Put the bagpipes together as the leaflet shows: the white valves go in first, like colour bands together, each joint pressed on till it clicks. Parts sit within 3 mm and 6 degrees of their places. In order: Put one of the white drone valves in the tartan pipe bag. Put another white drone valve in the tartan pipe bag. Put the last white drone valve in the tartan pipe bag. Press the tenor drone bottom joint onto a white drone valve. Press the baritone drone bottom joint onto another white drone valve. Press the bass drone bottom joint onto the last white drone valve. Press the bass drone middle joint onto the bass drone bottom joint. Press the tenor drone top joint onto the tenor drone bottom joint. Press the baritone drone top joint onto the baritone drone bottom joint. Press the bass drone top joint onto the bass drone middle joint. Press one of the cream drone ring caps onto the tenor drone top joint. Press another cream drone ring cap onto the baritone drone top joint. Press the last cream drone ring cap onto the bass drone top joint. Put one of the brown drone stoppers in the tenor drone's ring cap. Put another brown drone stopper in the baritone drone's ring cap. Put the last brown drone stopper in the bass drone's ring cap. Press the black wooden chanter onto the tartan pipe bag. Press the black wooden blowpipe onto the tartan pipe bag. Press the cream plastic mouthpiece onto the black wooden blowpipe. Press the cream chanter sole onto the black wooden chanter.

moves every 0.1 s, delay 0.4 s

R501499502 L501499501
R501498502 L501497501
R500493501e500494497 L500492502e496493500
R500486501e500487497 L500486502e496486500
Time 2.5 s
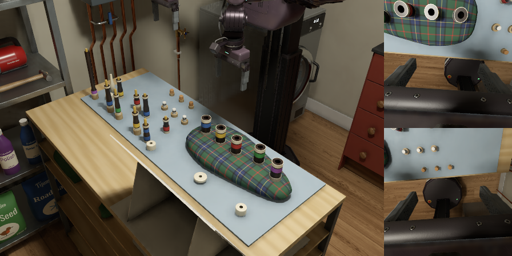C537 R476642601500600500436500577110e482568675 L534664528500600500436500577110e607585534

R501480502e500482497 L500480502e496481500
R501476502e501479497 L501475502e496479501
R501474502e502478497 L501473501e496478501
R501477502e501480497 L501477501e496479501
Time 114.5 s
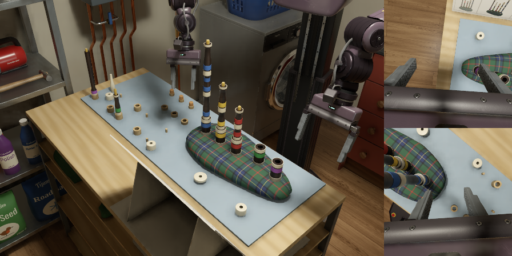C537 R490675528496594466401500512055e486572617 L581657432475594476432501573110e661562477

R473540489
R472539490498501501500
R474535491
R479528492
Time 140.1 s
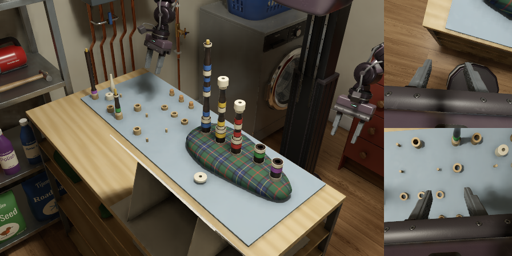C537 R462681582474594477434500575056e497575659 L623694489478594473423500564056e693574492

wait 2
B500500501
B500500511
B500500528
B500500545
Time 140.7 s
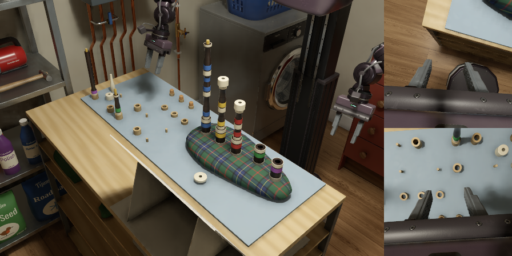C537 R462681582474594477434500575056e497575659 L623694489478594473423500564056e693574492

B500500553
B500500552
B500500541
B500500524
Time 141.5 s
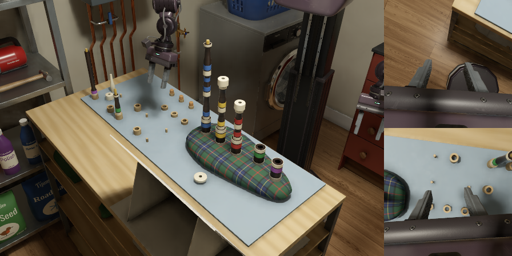C537 R469681551479594473420500560056e487575634 L645694492483594470412500547056e713574510

hold
hold
R498501510500502500500
R493505520499505500500
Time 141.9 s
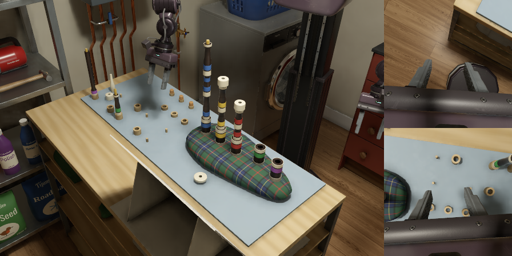C537 R468681551479594472420500560056e487575634 L644694493484594470412500547056e713574510

R483511529498510501500
R473517533498514502500
R467520532498517502500
R466519528498518502500
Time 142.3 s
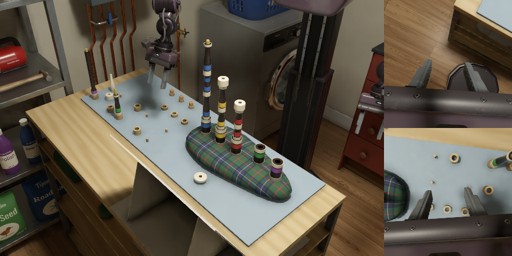C537 R467682555478594473422500563056e488575637 L645694492484594470412500547056e713574510

R467518524499518502500
R468518522499518503500
R470518521498518503500
R471518523498518503500
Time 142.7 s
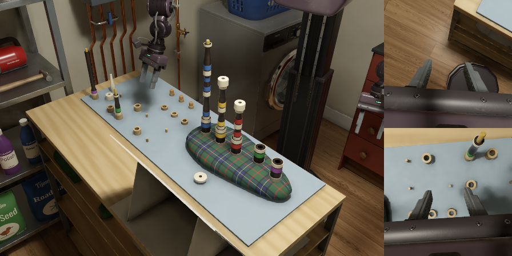C537 R454690569470592477440500580056e489578642 L645694493484594470412500547056e713574510

R470517524499518503500
R470517525499518503500
R469518527499519503500
R467518529500518503500
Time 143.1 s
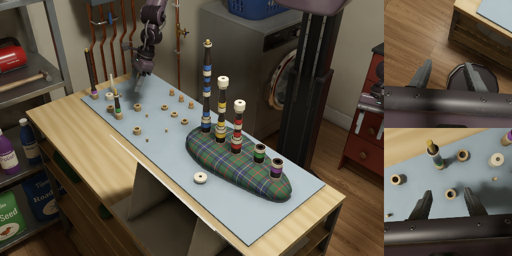C537 R440699578461591484464500593056e489583639 L644694493484594470412500547056e713574510

R468517527500515502500
R472516524500512502500
R480513517500508502500
R488510509500505501500
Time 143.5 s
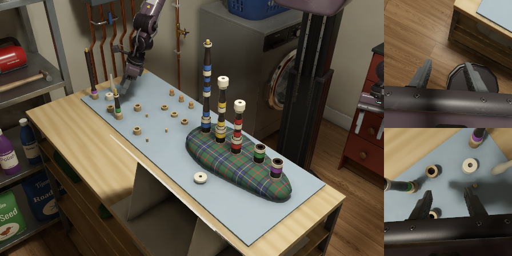C537 R425707590454589496491500600056e489589633 L644694493484594470412500547056e713574510

R495505503
R499501502
hold
hold
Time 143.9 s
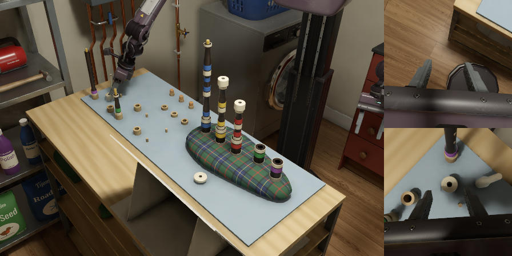C537 R415713597452588502505500600056e489596627 L644694493484594470412500547056e713574510

R496507501
R491516501
R492517501
R494512501
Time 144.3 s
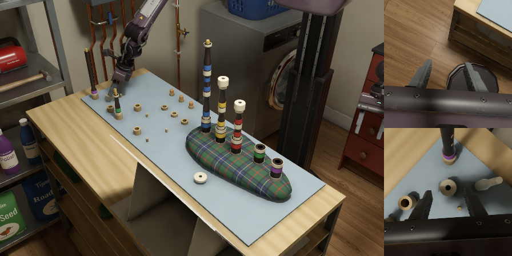C537 R415714598452588502505500600056e490597626 L644694493484594470412500547056e713574510

R497506501
hold
hold
R501498501500500501460
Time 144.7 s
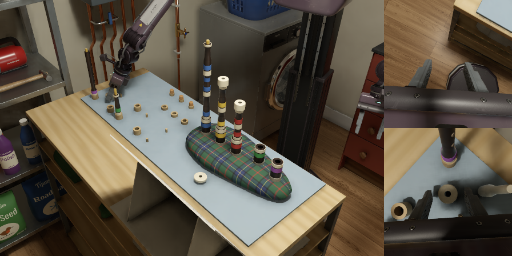C537 R411720598452588503505500600056e492604620 L644694493484594470412500547056e713574510

R501499501500500501460
R501499500500500500460
hold
R501498500500500500460
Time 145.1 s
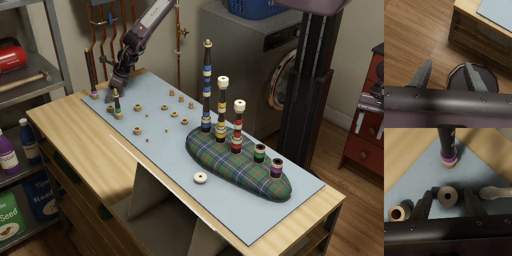C537 R411721598452588502505500600056e493606618 L645694493484594470412500547056e713574510

R501498501500500500466
hold
R501494501
R503487499
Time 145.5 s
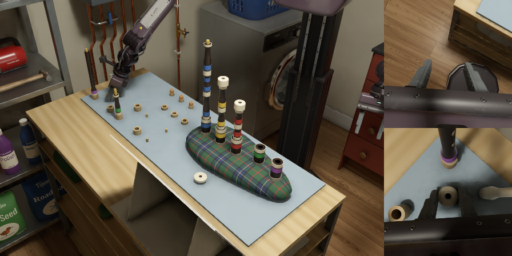C537 R411721598452588503505500600032e493606618 L644694493484594470412500547056e713574510

R510479493500498500500
R519473486500495500500
R526468480500492500500
R531465476500491500500
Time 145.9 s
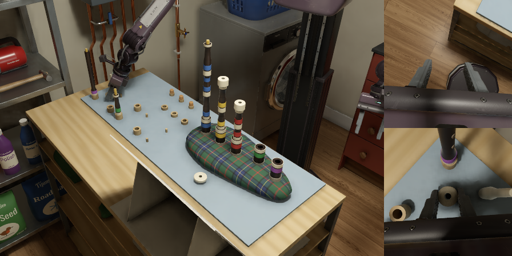C537 R411719598452588502505500600032e492604620 L644694493484594470412500547056e713574510

R533464474500490500500
R533464473500488500500
R533464473500487500500
R534464474500487500500
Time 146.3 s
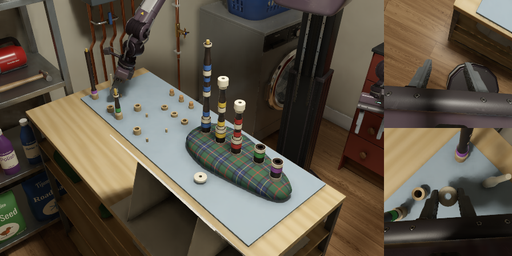C537 R421706589452588498495500600032e489591633 L644694493484594470412500547056e713574510

R534464475500486499500
R534464475500485499500
R534464475500484500500
R534463475500484500500
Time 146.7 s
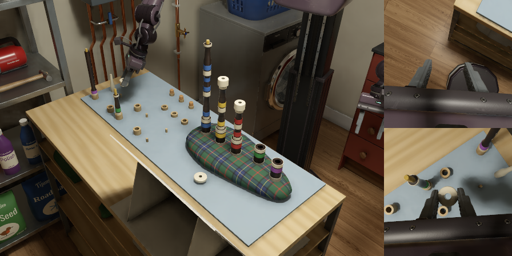C537 R436690577453587488476500597032e490583643 L644694493484594470412500547056e713574510

R534462476500484500500
R534463476500484500500
R533463477500484500500
R533462477500484499500
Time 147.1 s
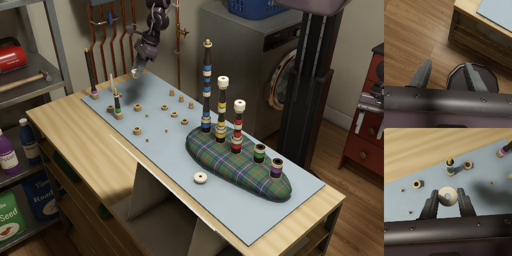C537 R450674566457588478454500589032e492579649 L645694493484594470412500547056e713574510

R534462477500484499500e497491493
R534462477500484500500
R534461476500485500500
R534463477501486500500
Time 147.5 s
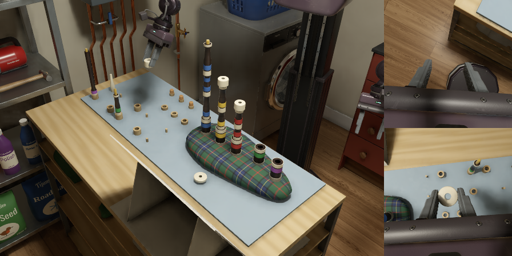C537 R465657556464587468433500574032e492576650 L645694493484594470412500547056e713574510

R534463477501486500500
R535464476500486500500
R536465474500487499500e493486473
R537467474500488499500e494484470
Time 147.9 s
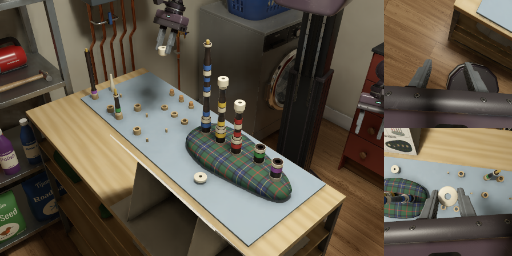C537 R480641545472588461418499557032e490572645 L645694493484594470412500547056e713574510

R537470472500489500500e496482464
R538474472500490500500e498480463
R535479474500492500500e501477465
R530486478500494500500e503482468
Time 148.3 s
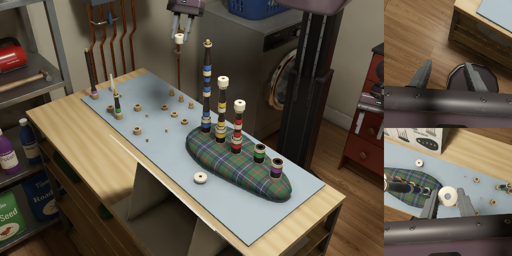C537 R495625533481588456408500540032e487566634 L645694493484594470412500547056e712574509

R521493485e502491477
R513499491
R506501497
hold
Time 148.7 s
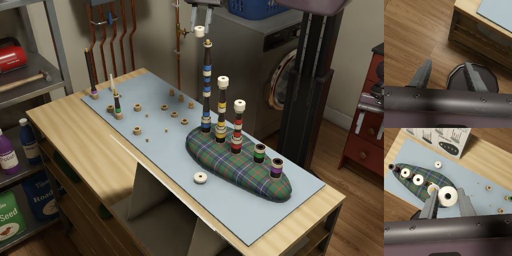C537 R510616521486588455404499528032e488558619 L645694493484594470412500547056e713574510

R500500502
hold
hold
hold
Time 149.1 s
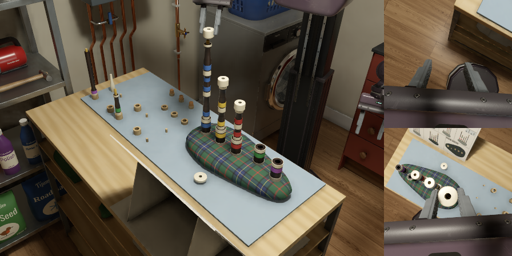C537 R513616519486588454404499528032e488557615 L645694493484594470412500547056e713574510

R499499502
R498500503
hold
hold
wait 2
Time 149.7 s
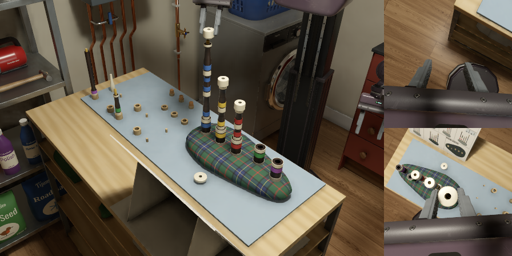C537 R513617519486588454404499528032e488557615 L645694493484594470412500547056e713574510

hold
R500501500
R500503500
R500504501
R500504501
R500505502
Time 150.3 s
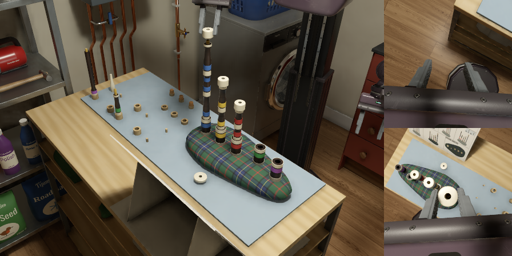C537 R513617519486588454404499528032e488557615 L645694493484594470412500547056e713574510

R500505502
R500505502
R501505502
R501505501
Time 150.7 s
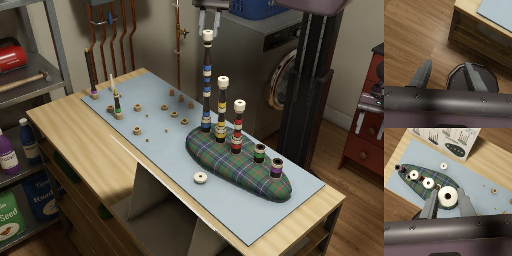C537 R513619518486588454404500528032e488558614 L645694493484594470412500547056e713574510

R500505501
R500507502
hold
R499507502
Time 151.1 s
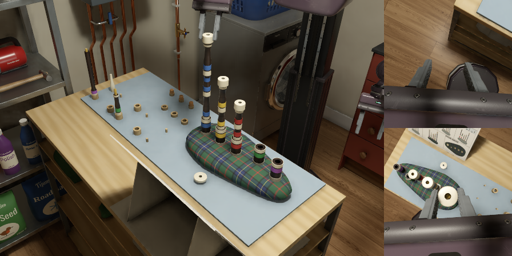C537 R513621518486588454404500528032e487559614 L645694493484594470412500547056e713574510

hold
hold
R499503502
R499500502500500499524
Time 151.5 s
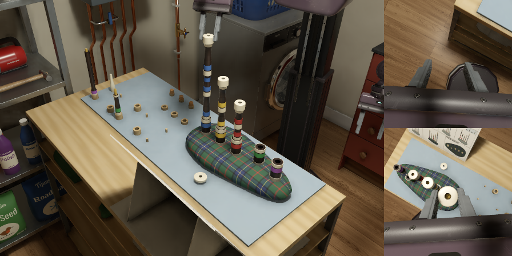C537 R513621518486587454404499528032e487559614 L645694493484594470412500547056e712574509

hold
R500499502500500500500
R501499502
hold
hold
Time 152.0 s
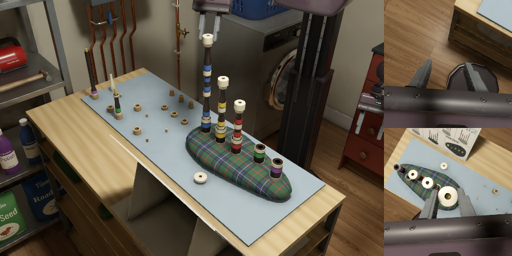C537 R513622518487588454404500527039e487560615 L645694492484594470412500547056e713574510

R500501503
R501506509
R501514517
R501527524
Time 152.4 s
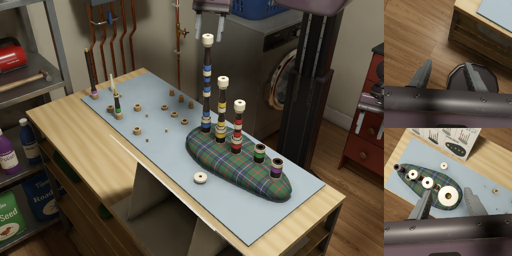C537 R513621518487588454404500527056e487560615 L645694493484594470412500547056e713574510

R500538528501502499489e498514519
R498543531503506499500
R496544531504510499500
R495545531505513498500
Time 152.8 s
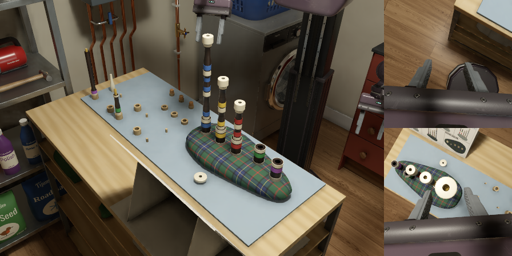C537 R514628524487588454404500527056e487563620 L645694492484594470412500547056e713574510

R493544532506514497500
R492544534506515497500
R491543535505515497500e501512511
R491543534505514497500
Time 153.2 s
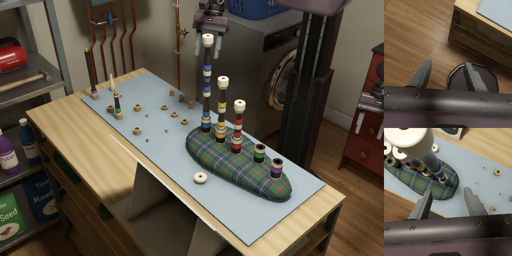C537 R512648537483591461409500541047e486570626 L645694493484594470412500547056e713574510

R492543532504512497500
R493544531503508497500
R493544530501504499500
R493544530500502500500
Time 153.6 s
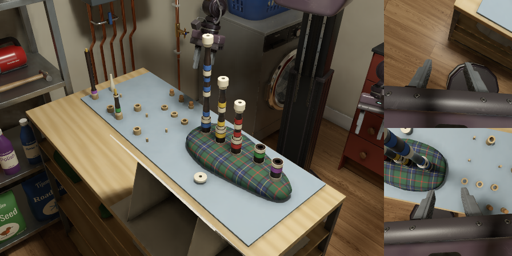C537 R509667552480594473420500560045e487576630 L645694493484594470412500547056e713574510

R494544530e505509518
R494543531e505507514
R493542530e503506511
R493537527e504509509
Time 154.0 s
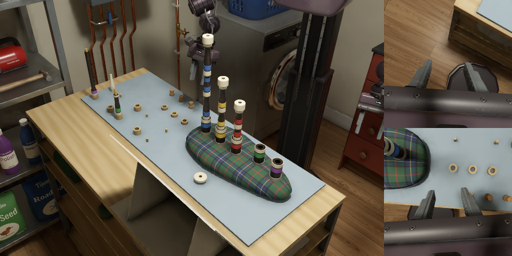C537 R505687565480595478425500566045e489583639 L645694493484594470412500547056e713574510

R494532523e504511506
R496525515e502510501
R497517507
R499508502
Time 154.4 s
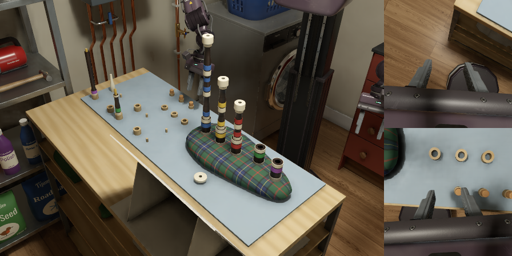C537 R502706577480595478425500566045e491586644 L645694493484594470412500547056e713574510

hold
hold
hold
R500506500
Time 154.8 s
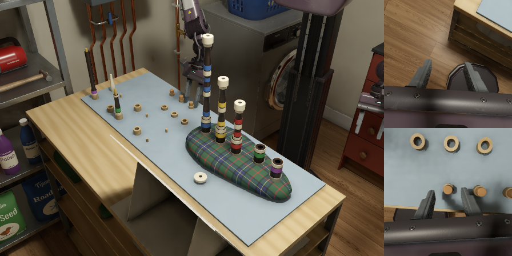C537 R501714581480595478425500566045e491590643 L644694493484594470412500547056e713574510

R499513499
R499513499
R499509498
R500505499
hold
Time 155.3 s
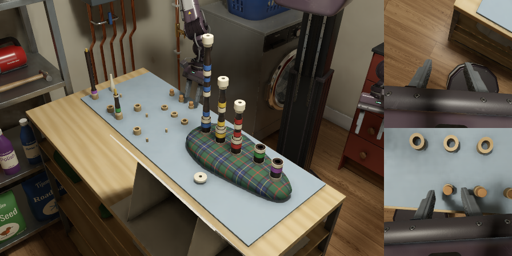C537 R501716581480595478425500566045e491591641 L645694493484594470412500547056e713574510

hold
R500499501500500500460
R500499501500500500460
R500499501500500500460
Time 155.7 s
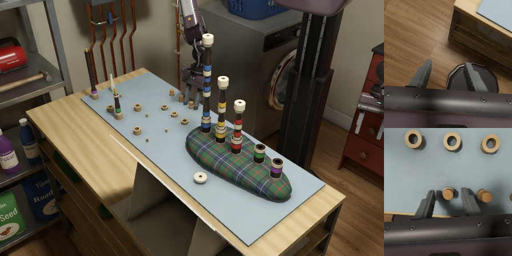C537 R500720580480595478425500566045e491593640 L644694493484594470412500547056e713574510

hold
R501500500500500500471
hold
R500498501
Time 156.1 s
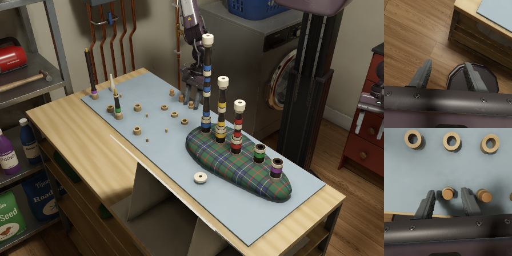C537 R500719580480595478425500566036e491593640 L645694493484594470412500547056e713574510

R500490501
R501481499
R506474493
R512470486
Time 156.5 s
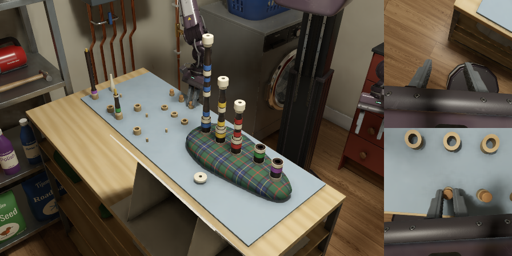C537 R500719580480595478425500566016e491593640 L645694493484594470412500547056e713574510

R519469475e495494488
R523470468
R524471463
R523472462500499500500
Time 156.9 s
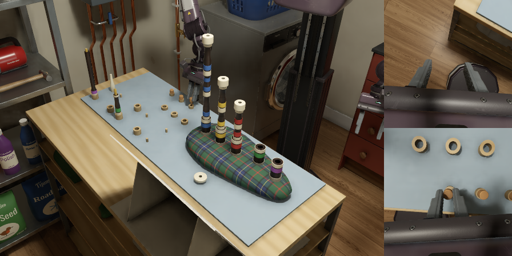C537 R502711578480595478425500566016e491589643 L644694493484594470412500547056e713574510

R523471463500497500500
R523469463500494500500e496498458
R523469464501491500500e498496456
R524469465501488500500e499493459
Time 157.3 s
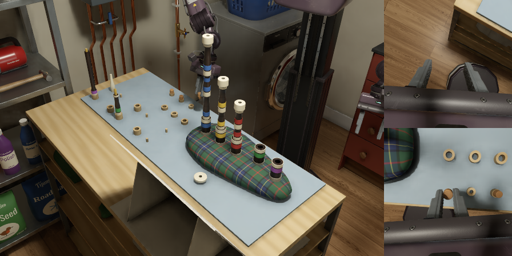C537 R511697563480595477425500566016e488589632 L645694493484594470412500547056e713574509

R527470466500487500500e501492461
R529469467500486500500e503491461
R530470470500484500500e506490463
R531470470500484500500
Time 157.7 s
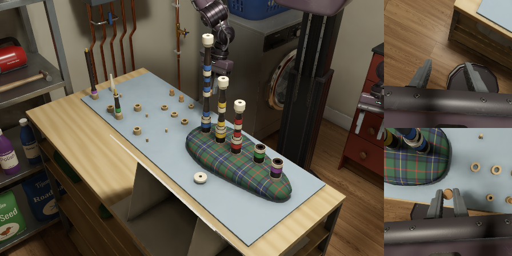C537 R521684547483596476418500558016e487588614 L645694493484594470412500547056e713574510

R530470468500484500500
R527470466500484500500
R520472462500484500500
R511474458500485500500e512484473
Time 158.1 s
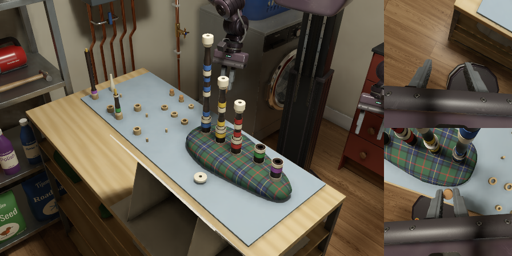C537 R532672534488596473408500540016e489585601 L645694493484594470412500547056e713574510

R500477456499487499500
R492481455499489499500
R487487460499492500500
R485492467499494500500
